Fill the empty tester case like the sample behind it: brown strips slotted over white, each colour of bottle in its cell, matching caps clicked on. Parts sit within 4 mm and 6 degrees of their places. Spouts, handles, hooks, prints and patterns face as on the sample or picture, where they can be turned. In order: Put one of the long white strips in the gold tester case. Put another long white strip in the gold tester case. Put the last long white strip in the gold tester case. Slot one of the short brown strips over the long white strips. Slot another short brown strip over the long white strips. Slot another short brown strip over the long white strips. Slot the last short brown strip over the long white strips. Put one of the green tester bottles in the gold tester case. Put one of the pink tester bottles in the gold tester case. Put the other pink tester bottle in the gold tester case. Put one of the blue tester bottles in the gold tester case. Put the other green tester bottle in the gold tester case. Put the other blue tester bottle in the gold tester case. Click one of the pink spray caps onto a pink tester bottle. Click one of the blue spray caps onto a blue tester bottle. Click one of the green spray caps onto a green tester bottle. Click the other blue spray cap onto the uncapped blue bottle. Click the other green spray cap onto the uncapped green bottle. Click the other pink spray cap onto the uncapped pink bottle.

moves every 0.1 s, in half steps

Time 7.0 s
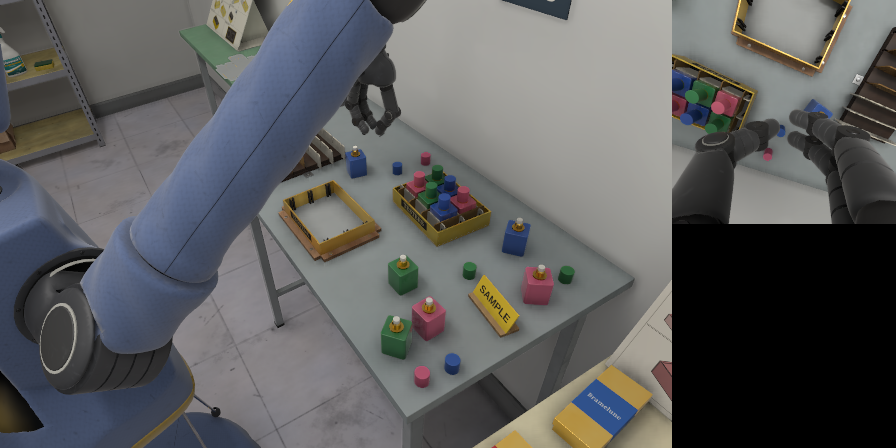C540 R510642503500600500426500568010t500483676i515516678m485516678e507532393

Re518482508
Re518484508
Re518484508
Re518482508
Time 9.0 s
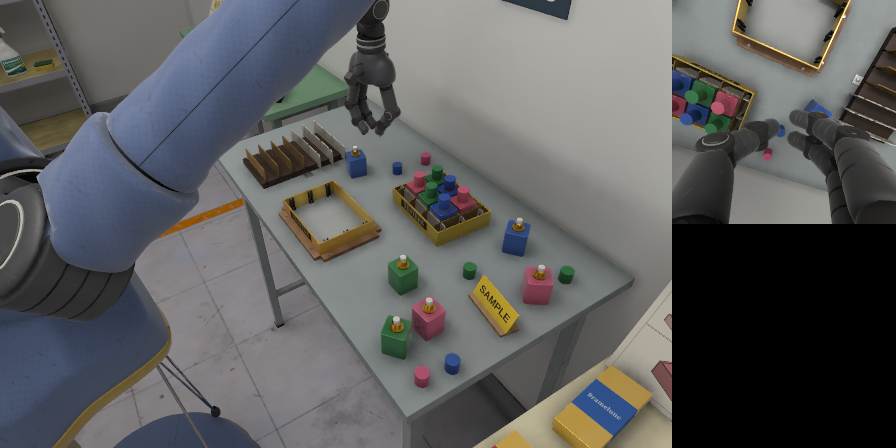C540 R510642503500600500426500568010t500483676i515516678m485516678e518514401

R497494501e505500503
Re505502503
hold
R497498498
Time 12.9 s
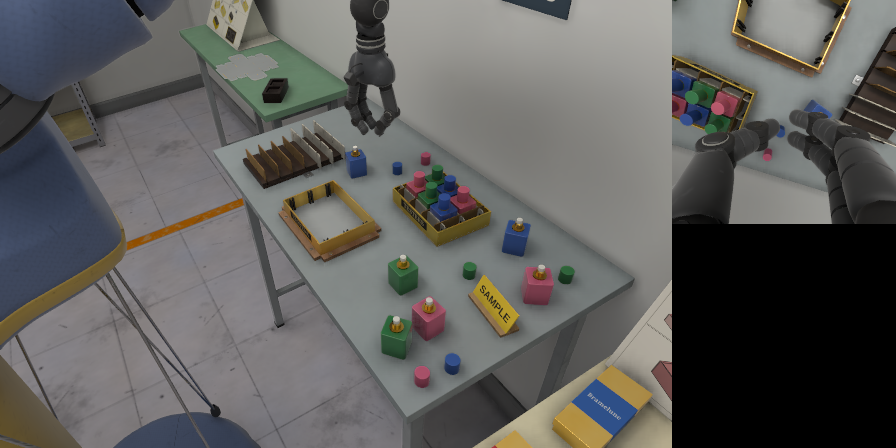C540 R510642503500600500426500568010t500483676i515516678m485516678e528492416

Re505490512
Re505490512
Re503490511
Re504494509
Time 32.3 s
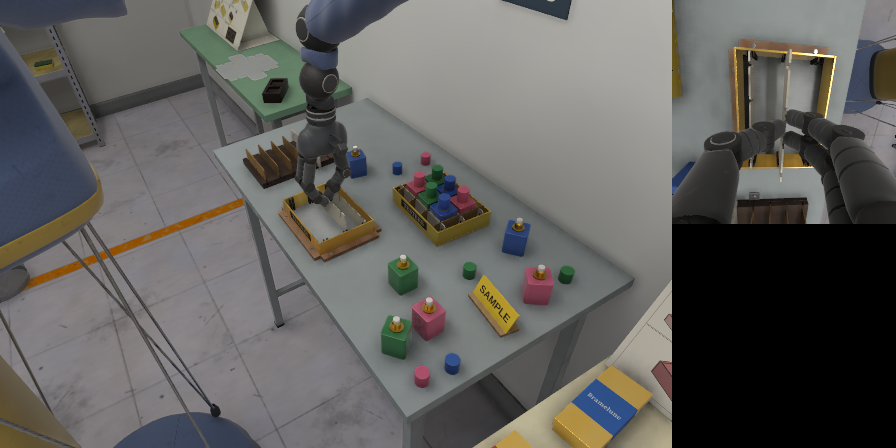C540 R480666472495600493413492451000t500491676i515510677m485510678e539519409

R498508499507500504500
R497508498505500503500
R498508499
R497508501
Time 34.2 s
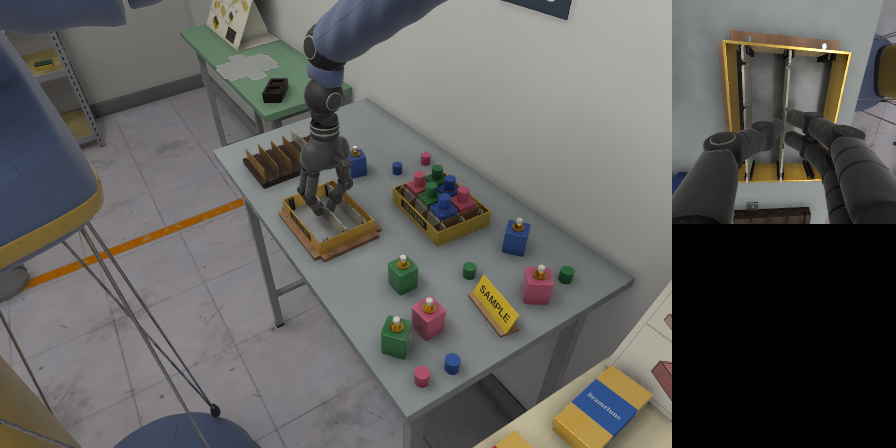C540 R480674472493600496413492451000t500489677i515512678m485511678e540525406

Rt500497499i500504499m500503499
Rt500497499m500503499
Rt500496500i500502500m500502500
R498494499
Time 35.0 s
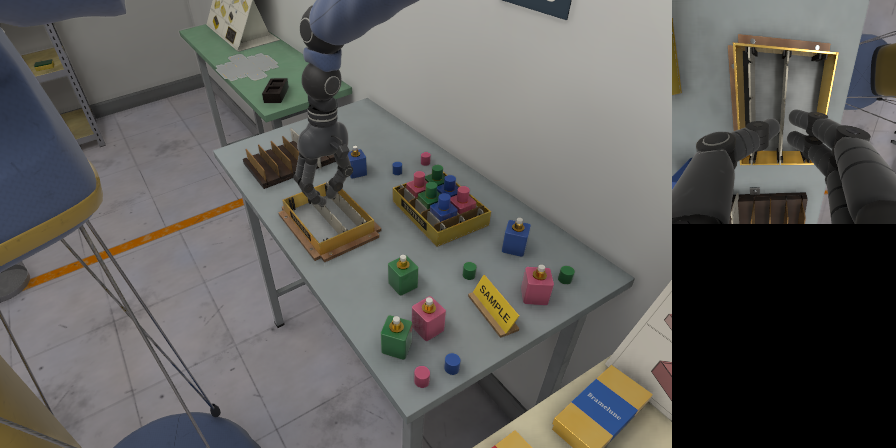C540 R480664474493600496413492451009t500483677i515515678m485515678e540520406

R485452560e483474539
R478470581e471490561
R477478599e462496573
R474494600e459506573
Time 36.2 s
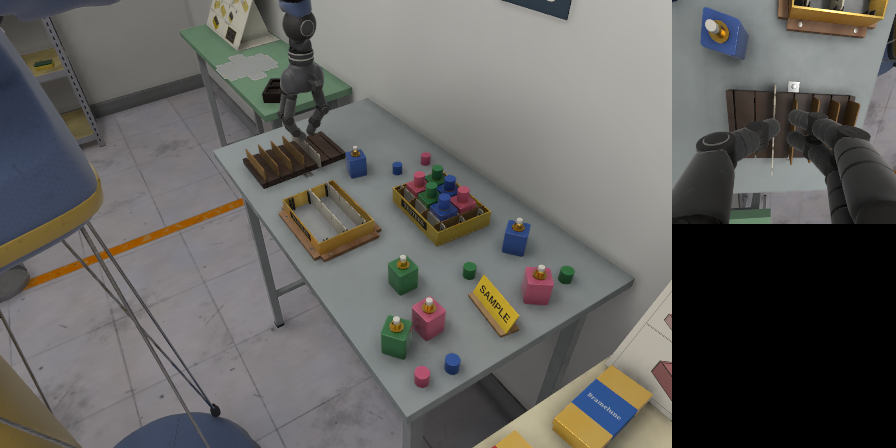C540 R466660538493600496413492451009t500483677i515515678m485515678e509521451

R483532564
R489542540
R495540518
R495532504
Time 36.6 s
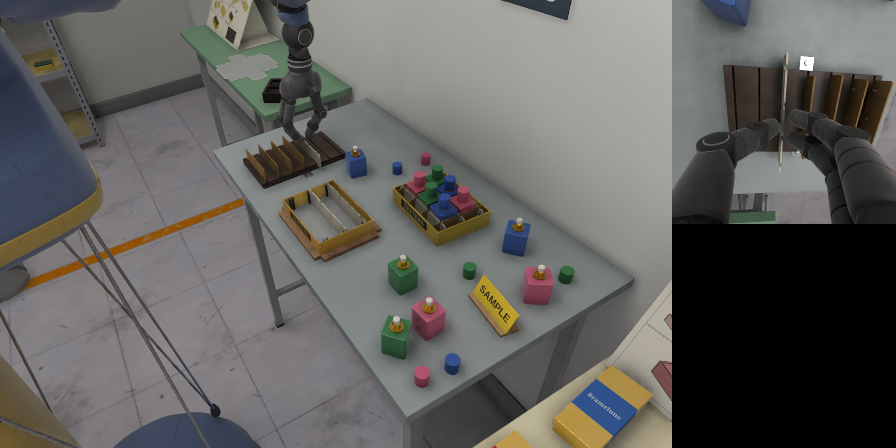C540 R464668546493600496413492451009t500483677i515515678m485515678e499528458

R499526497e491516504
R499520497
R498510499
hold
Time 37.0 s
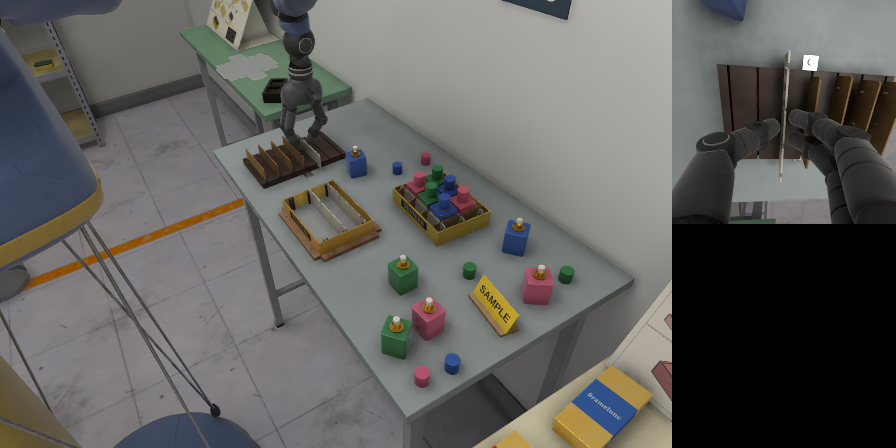C540 R464672546493600497413493451009t500483677i515515678m485515678e498531459

hold
hold
R496498500501500498500t500505500i500496501m500495500
hold
Rt500506500i500496500m500495500
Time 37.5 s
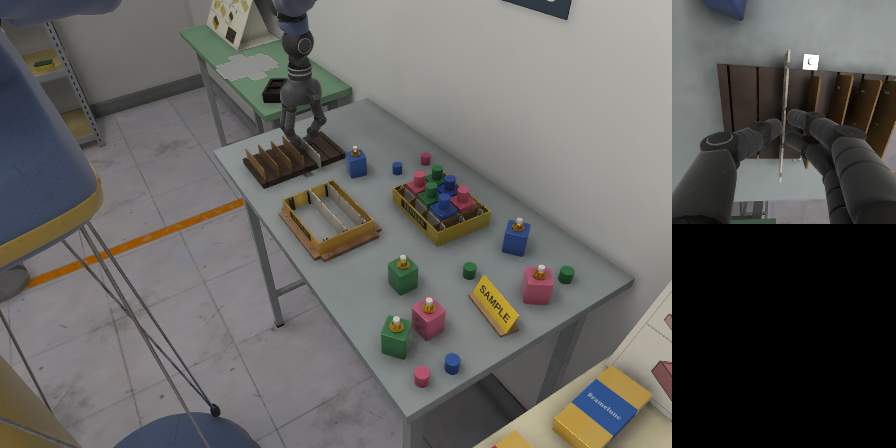C540 R464672546494600497413493451002t500487677i515512679m485512678e498531459

Rt500506500i500494500m500495500
Rt500504498i500496498m500497498
Rt500510495i500492496m500491496
R498496499t500517490i500487493m500486493
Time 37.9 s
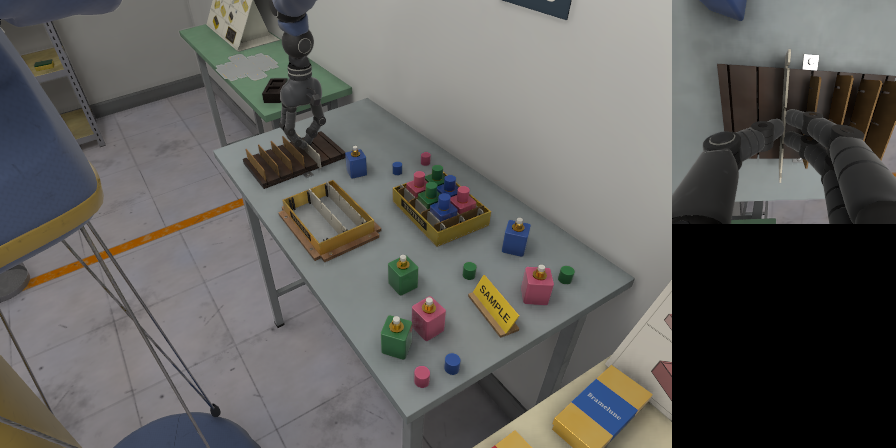C540 R464672546494600497413493451000t500490676i515510678m485510678e498531459

R498478499t500518491i500486494
R497456498m500486494
R498434487
R499424472
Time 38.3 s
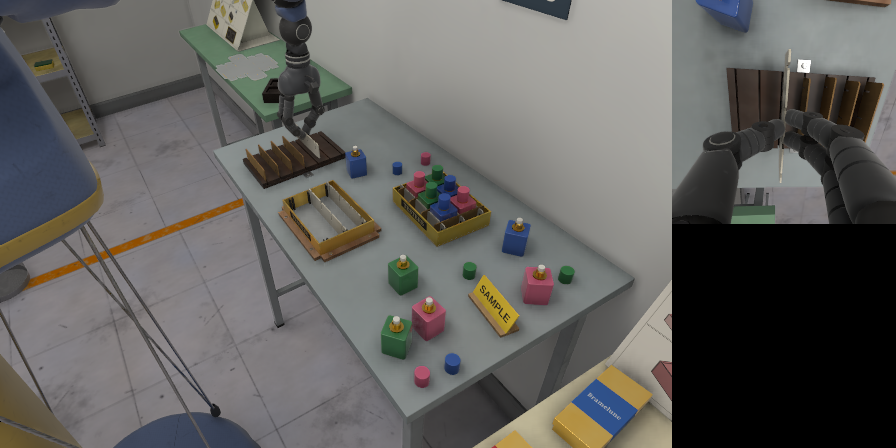C540 R464662544494600497413494451000t500490676i515509677m485509677e502525457

R501432448m500486494
R504448427
R506466410
R504482402e554478443
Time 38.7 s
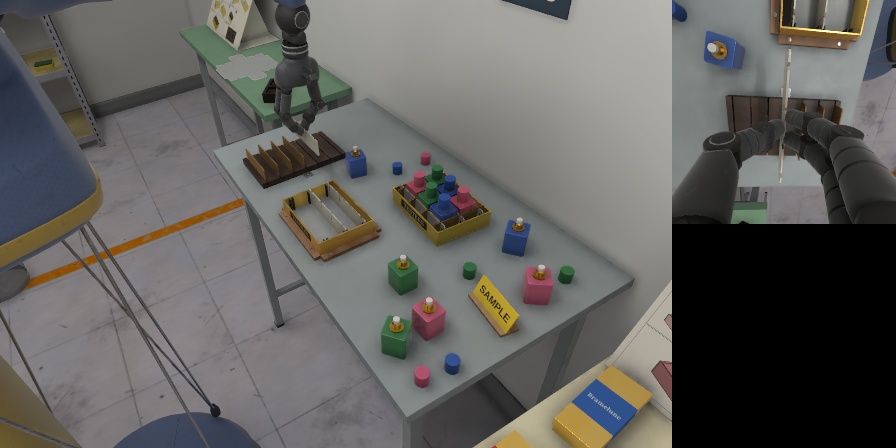C540 R465652526495600498413494451000t500490676i515509677m485509677e514516446

R503492399
R503496399
R504500397
R504498397
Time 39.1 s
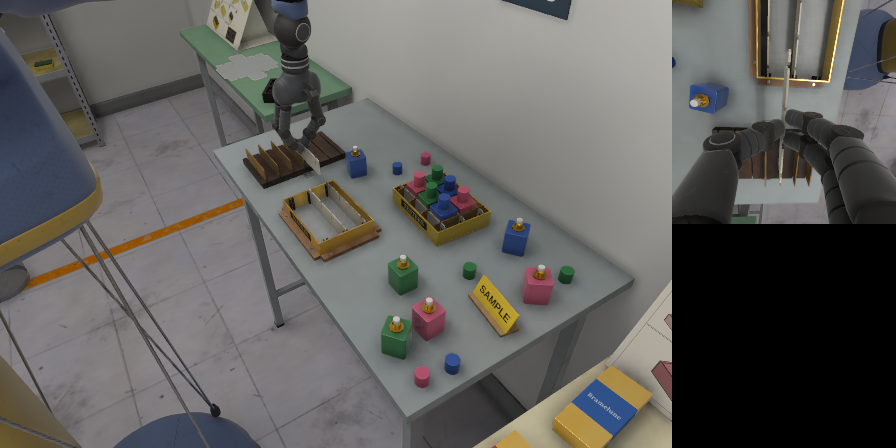C540 R467652504494600498413494451000t500490676i515509677m485509677e526513432

R504498397
R504500397
R504502397
R504506402
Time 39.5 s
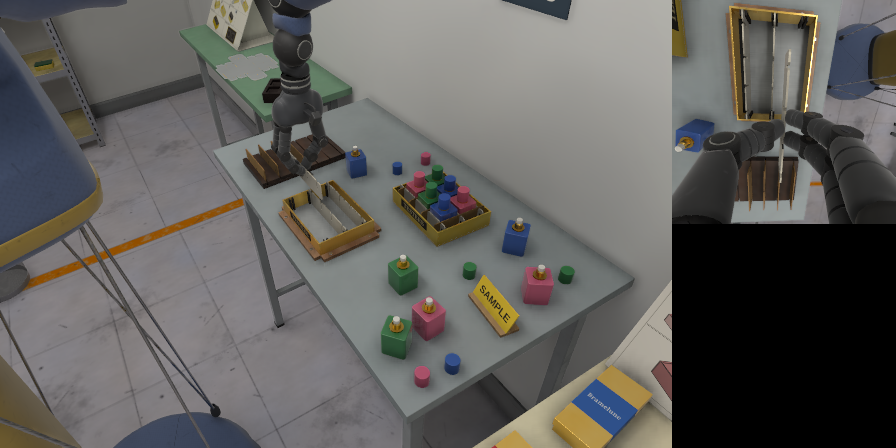C540 R468652481494600498413494451000t500490676i515509677m485509677e535514416

R502514410e527502447
R502524421e520506456
R500530450
R498530474
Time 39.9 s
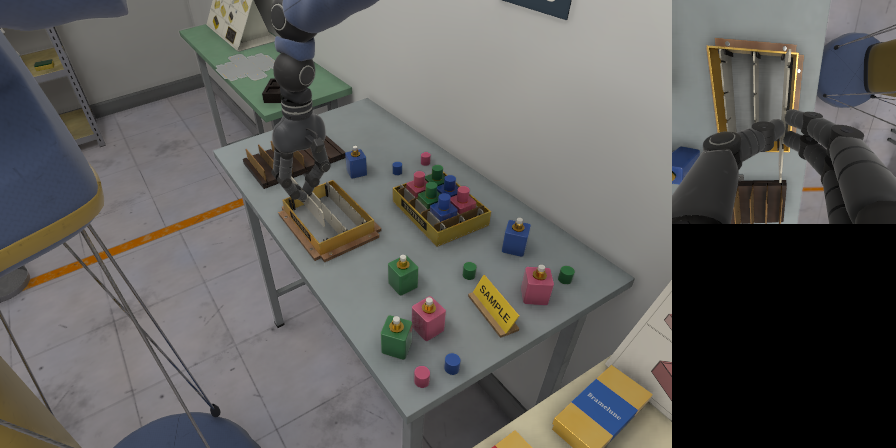C540 R469658466494600497413493451000t500490676i515509677m485509677e540516406

R498518492
hold
hold
hold
R498500499498502499500
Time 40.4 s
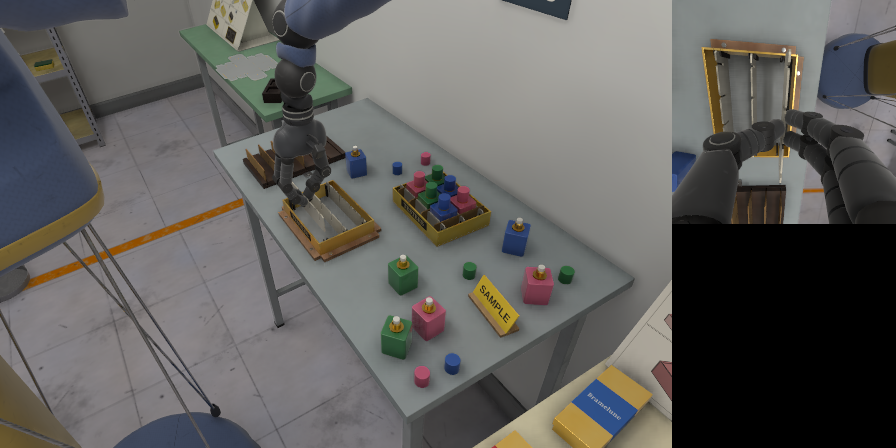C540 R469660466494600497413493451000t500490676i515509677m485509677e540518405

R497504501497500498500
R496508503495500497500
R497508501495500497500
R497508501495500497500
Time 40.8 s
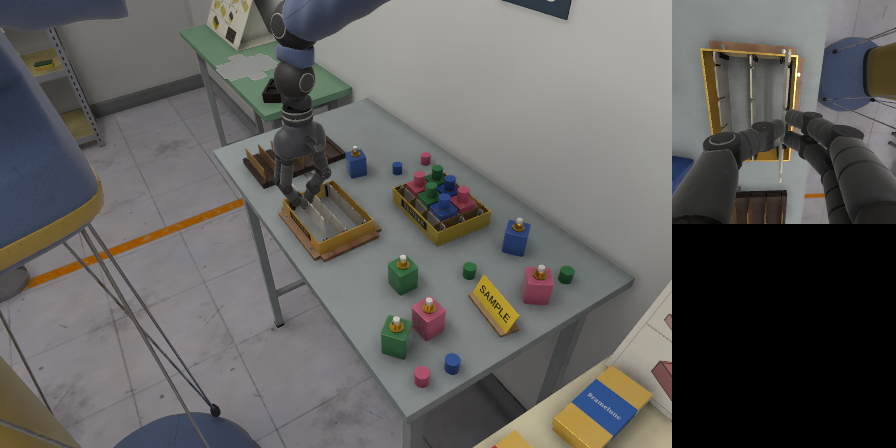C540 R469662466495600494413493452000t500490676i515509677m485509677e539519409

R496510500495500497500
R496510500497500498500
R497508501497500498500
R498506503498500499500
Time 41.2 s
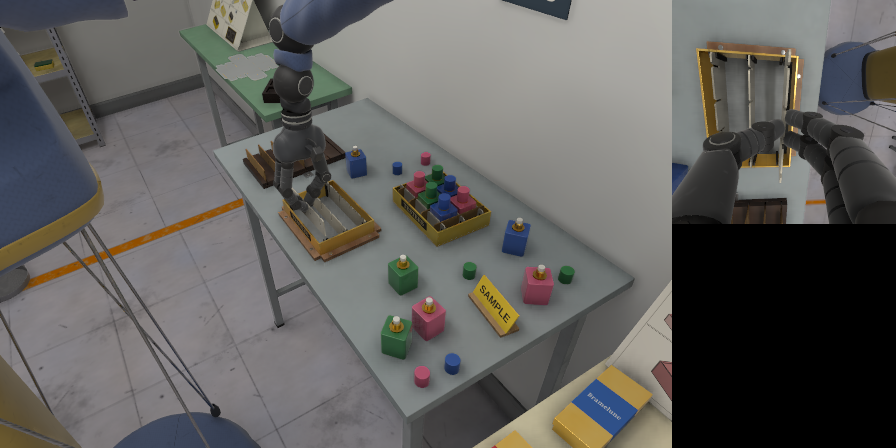C540 R469664466497599490413492452000t500490676i515509677m485509677e537520412

R495506504502500501500
R496506500505500503500
R498508499507500504500
R499508497507500504500
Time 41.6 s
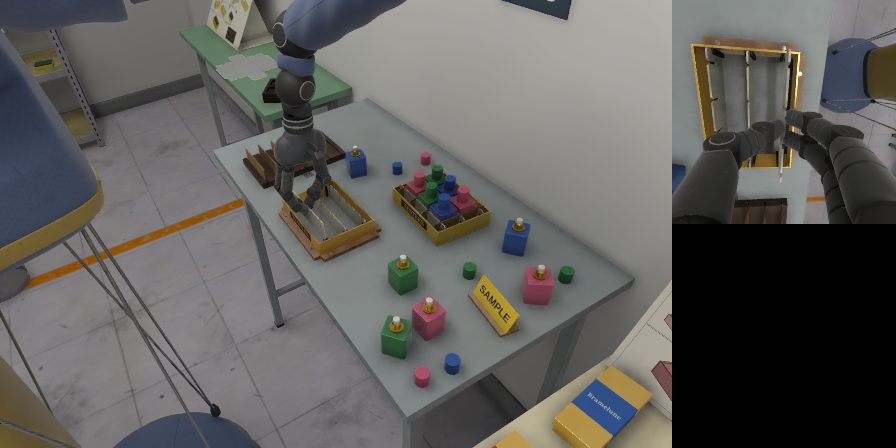C540 R469666466495600493413492452000t500490676i515509677m485509678e538522410

R499508497505500503500
R498508499503500502500
R498510499
R498510499
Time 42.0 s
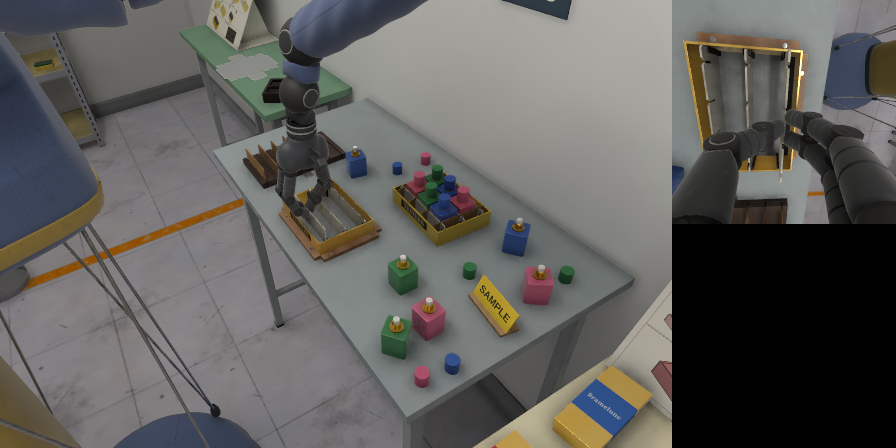C540 R469669466493600496413492451000t500490676i515509677m485509678e539525407

R498508499
R497508498e499500502
R497508498e500502500
hold
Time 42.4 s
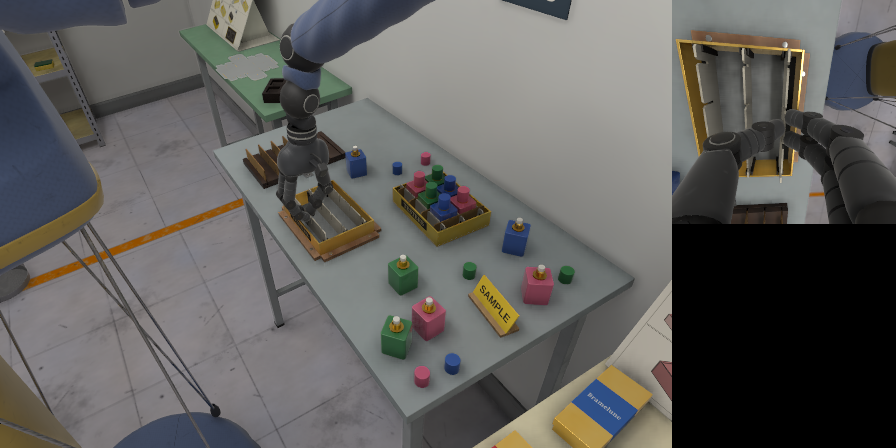C540 R469671466493600496413492452000t500490676i515509677m485509678e539525407

hold
hold
hold
hold
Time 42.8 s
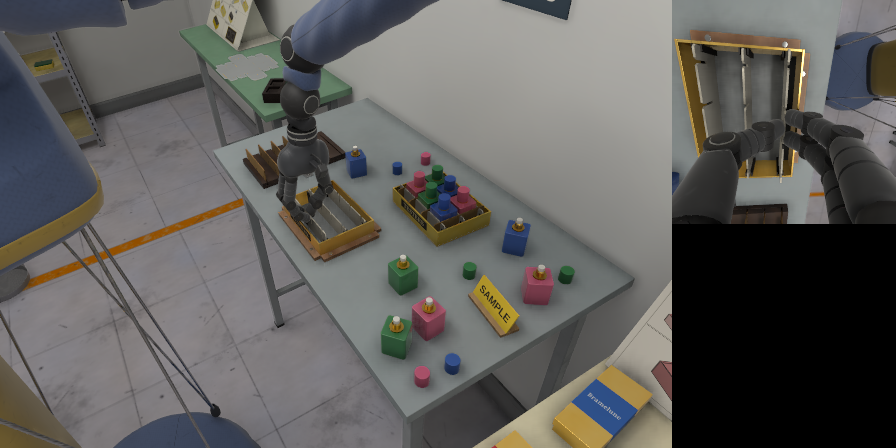C540 R469671466493600496413492452000t500490676i515509677m485509678e539526407

hold
hold
hold
hold
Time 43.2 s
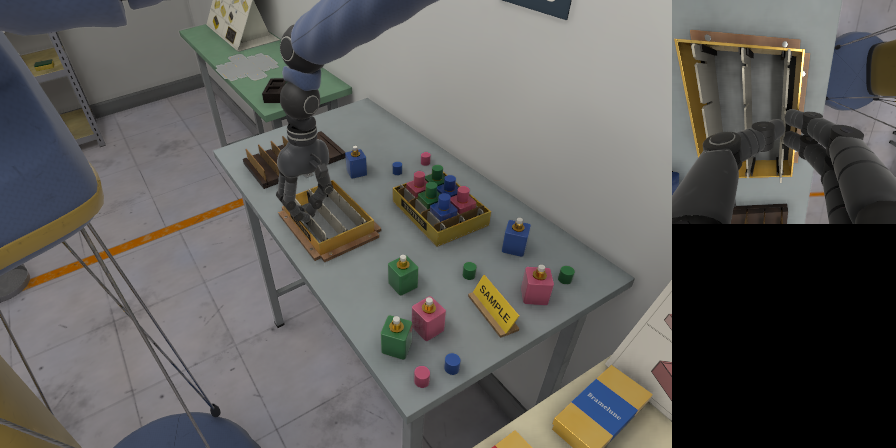C540 R469671466493600496413492452000t500490676i515509677m485509678e539526407

hold
hold
hold
hold
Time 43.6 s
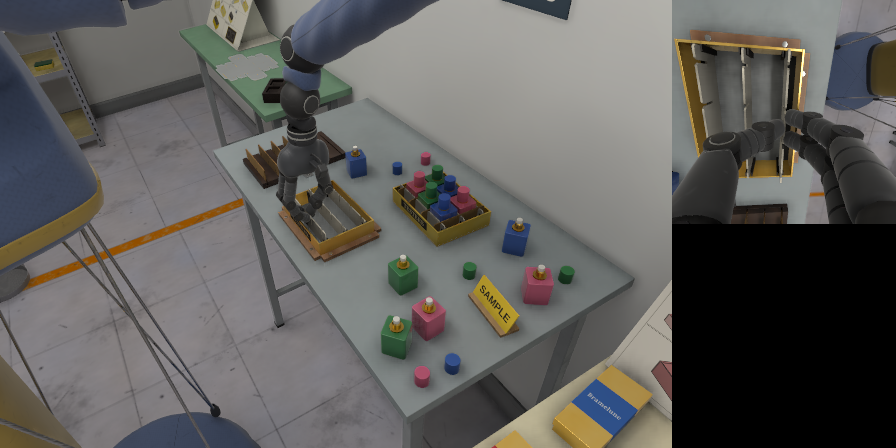C540 R469671466493600496413492452000t500490676i515509677m485509678e539526407

R497496501t500512494i500491496m500490495
R497492501t500504499i500497499m500497499
Rt500499500i500501500m500501500
Rt500498500i500502500m500502500
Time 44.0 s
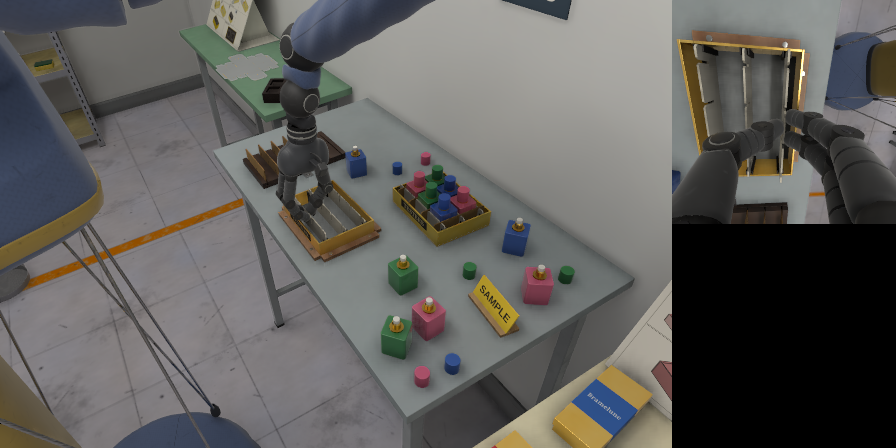C540 R469671466493600496413492452000t500489677i515511678m485511678e539525407

Rt500497500i500503500m500503500
Rt500497500i500503500m500503500
hold
Rt500498500i500502500m500502500
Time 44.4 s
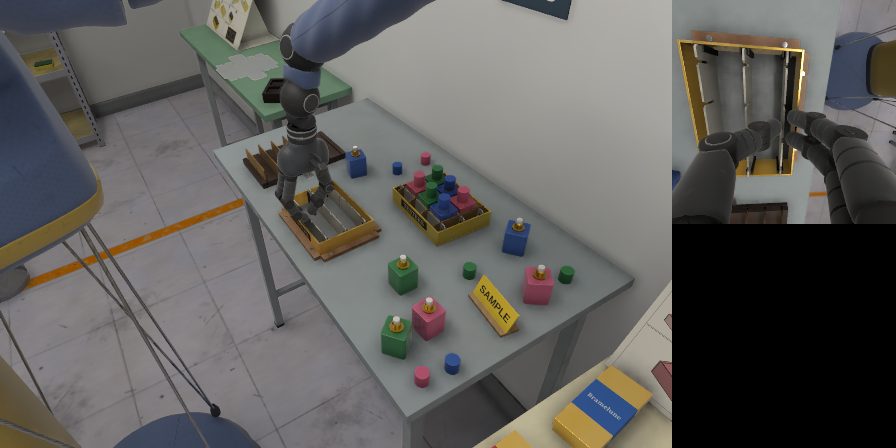C540 R469671466493600496413492452005t500485676i515514678m485514678e539525407

Rt500498500
Rt500498500i500501500m500501500
Ri500501500m500501500
R497492501
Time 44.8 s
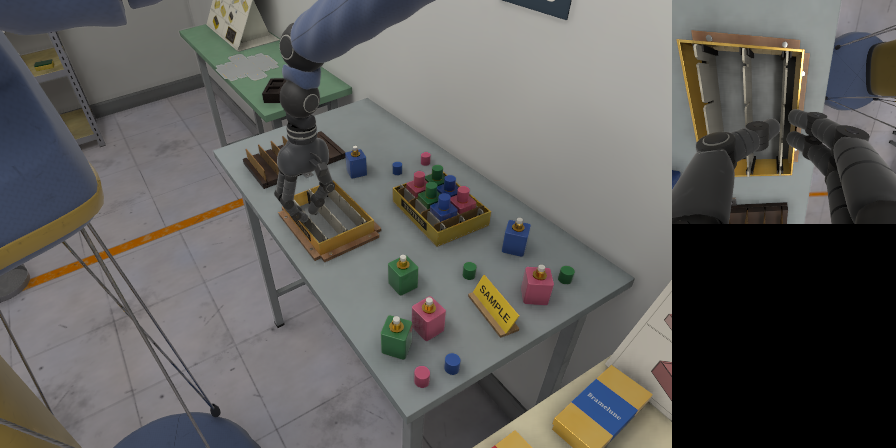C540 R469671466493600496413492452009t500483677i515515678m485515678e539525407

R498474503
R496456511
R493448533
R489454558
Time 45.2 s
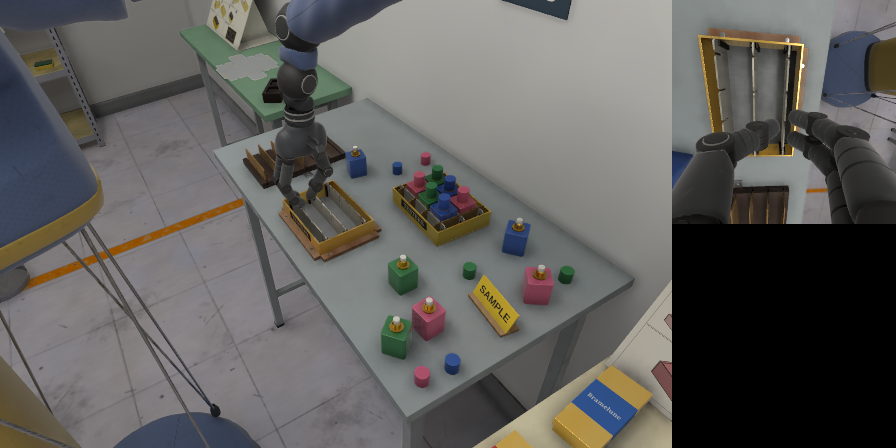C540 R469662471493600496413492452009t500483677i515515678m485515678e539520408

R484466583e473478558
R482480598e463488571
R481490604501500498500e458500575
R482494607
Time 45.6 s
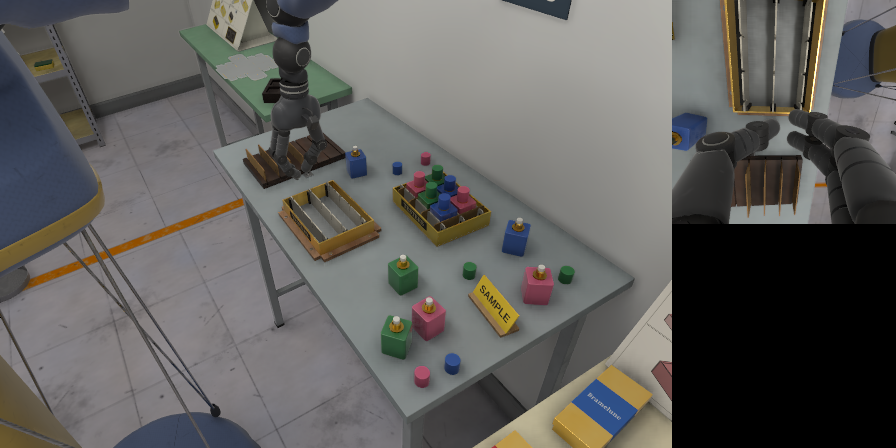C540 R465658493494600496413492452009t500483677i515515678m485515678e531517423

R481496604
R482496602
R481500604
R481504604e442508568
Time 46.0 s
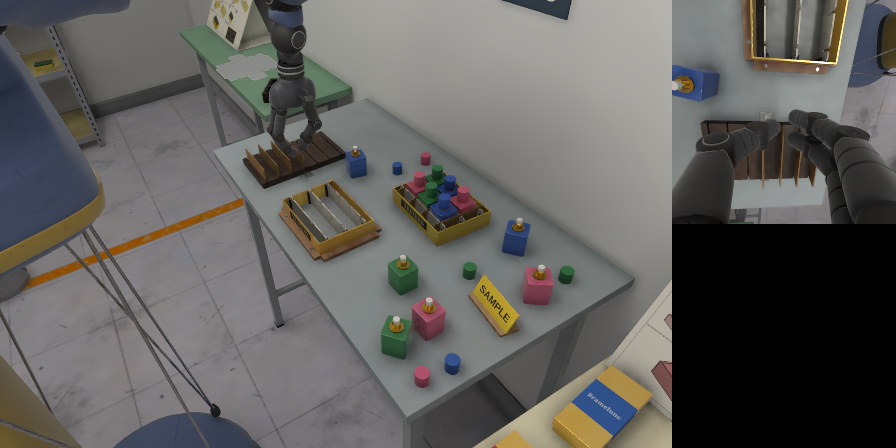C540 R462658516493600496413492452009t500483677i515515678m485515678e520519439

R482512599
R484522592
R488536567
R493540542
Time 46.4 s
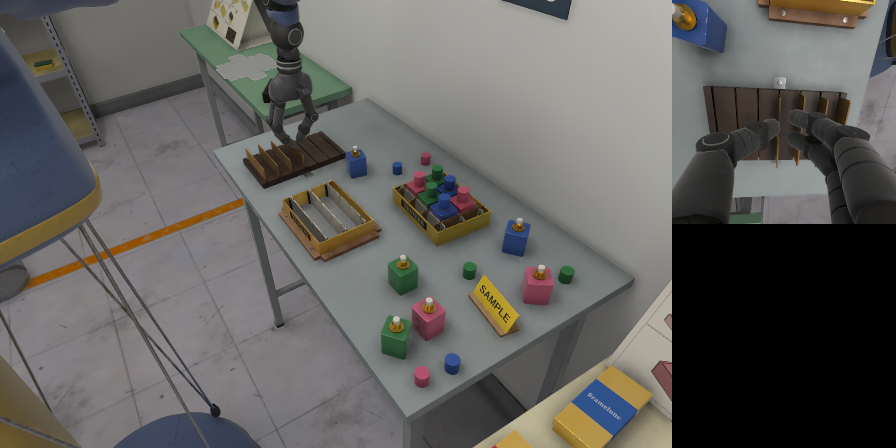C540 R459664534493600496413492451009t500483677i515515678m485515678e507524452

R497540519
R498534503
R497526498
R497518498
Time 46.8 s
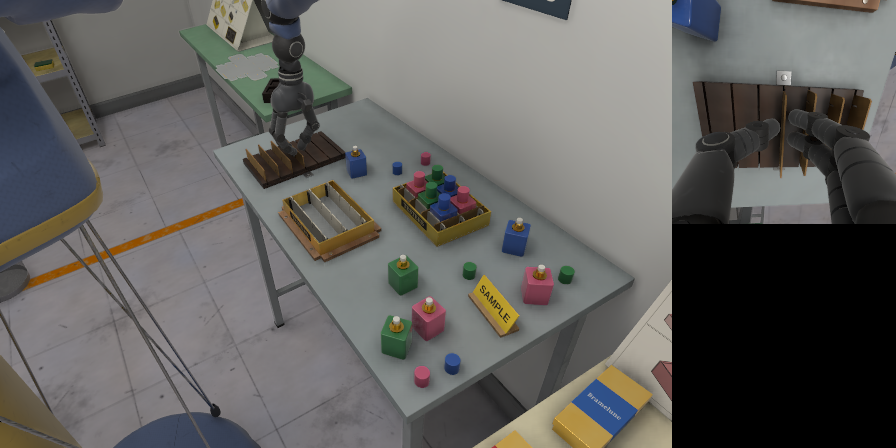C540 R459671536494600496413493451009t500483677i515515678m485515678e504530454

R497510498501500498500
hold
hold
hold
hold
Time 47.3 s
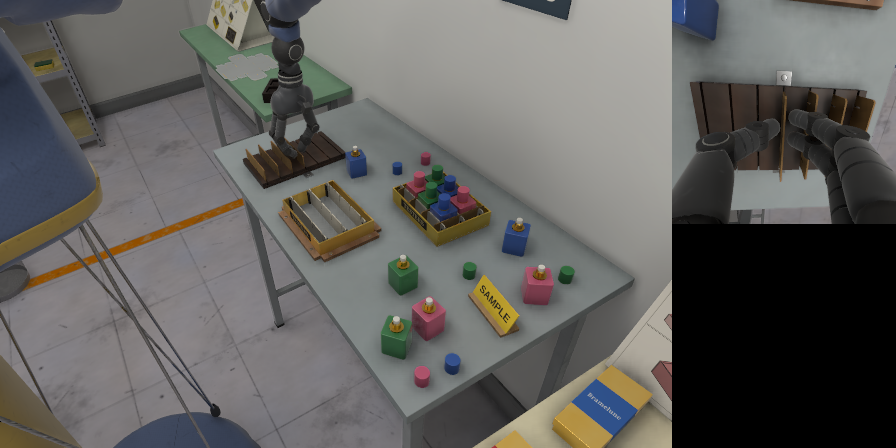C540 R459672536494600497413493451009t500483677i515515678m485515678e504531454

R498498499500498500500t500505500i500496500m500495500
hold
Rt500505500i500496500
Rt500505500i500495500m500495500
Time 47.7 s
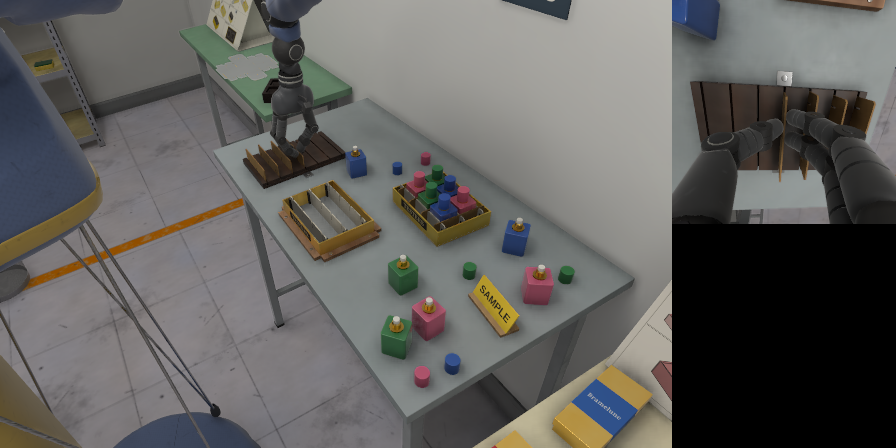C540 R459672536494600497413493451001t500488677i515512678m485511678e504531454

Rt500501500i500495500m500495500
Ri500499500m500499500
R498496499t500508496i500495497m500495497
R498478499500502500500t500516492i500491495m500490495
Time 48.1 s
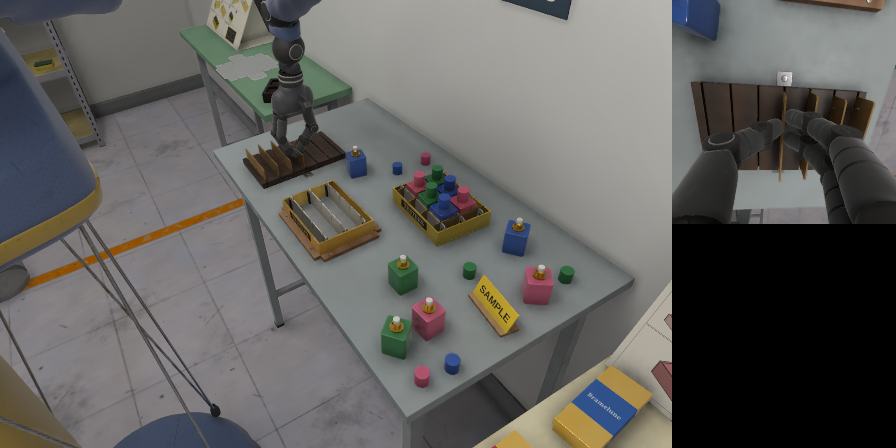C540 R459672536494600497413493451000t500489677i515510678m485509678e504530454

R497456498500506500500t500520490i500487494m500486493
R500438491501518498500e520470488
R504430480500530500500i500487494e531466476
R510436462500534500500
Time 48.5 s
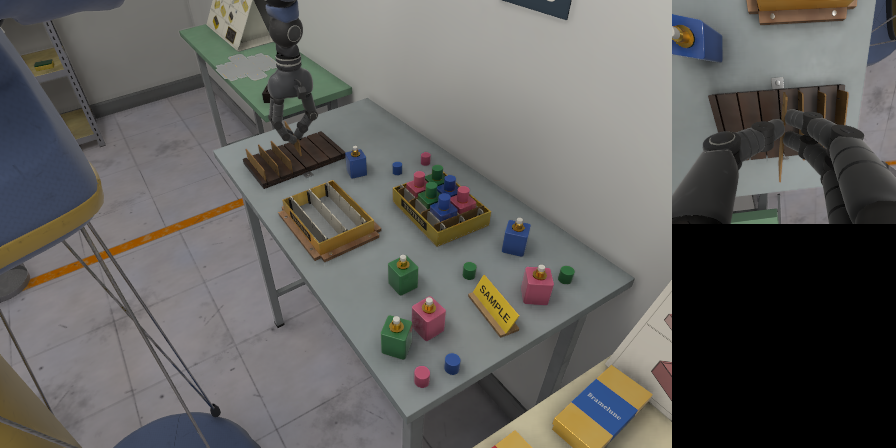C540 R460658532494600498406494466000t500490676i515509677m485509678e509524450

R514446450500536500500
R517466436497536501500
R520478431497534501500
R516488429499534502500
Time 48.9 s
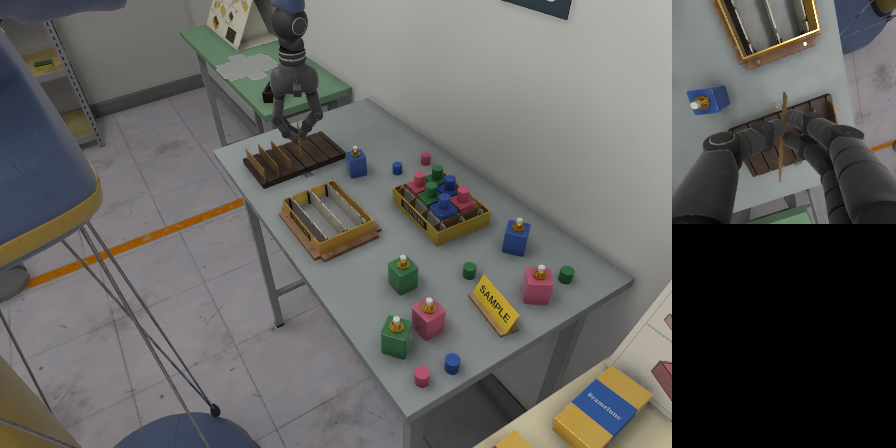C540 R464652518494600500400494492000t500490676i515509677m485509678e521521437

R517494427500534500500e547508437
R520498427498534499500e542510436
R518498426497534501500e539512437
R518498426499534502500e539512434
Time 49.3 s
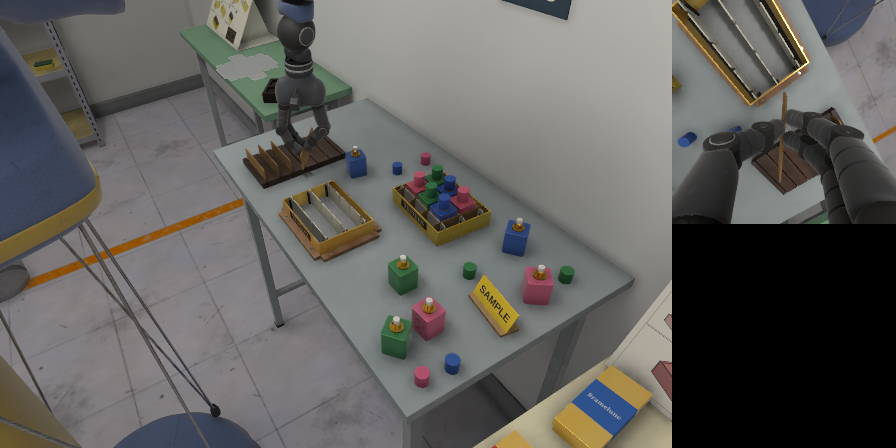C540 R469652501494600502402494519000t500490676i515509677m485509678e531523422

R519498428500534500500e539514430
R519496428500536500500e537506429
R520498427497536501500
R520496427497534501500
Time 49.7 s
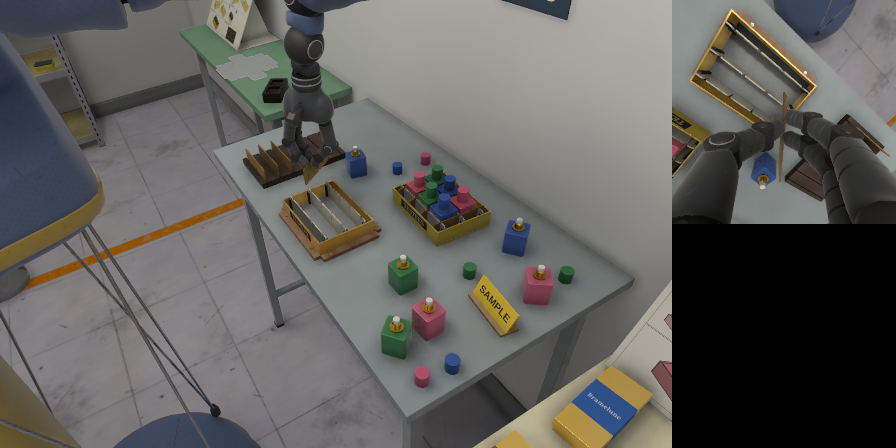C540 R474651485494600503411493545000t500490676i515509677m485509678e540524407

R519498428500534500500
R517500427500534500500
R517500427498534499500
R517502427498534499500e523502426
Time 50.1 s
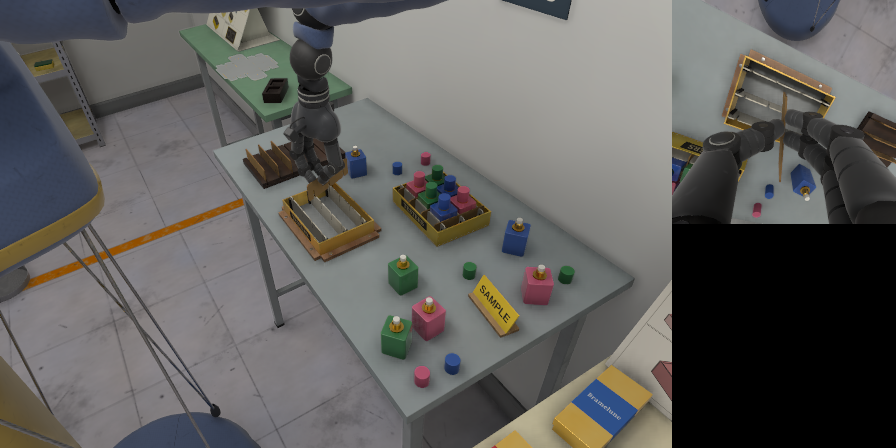C540 R479652469496600505426493567000t500490676i515509677m485509678e546527390

R519506428499534502500
R519514433499534502500
R514524437498532499500
R510530457498526499500
